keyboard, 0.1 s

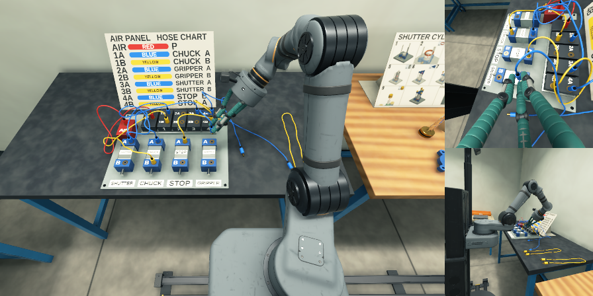R -24 556 478, -62 75 -25, -67 -33 66, 16. Base. Head 0 55. Camera 689, 0 82 57, 100 0 0

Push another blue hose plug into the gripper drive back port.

> f8 q1 j1 x16
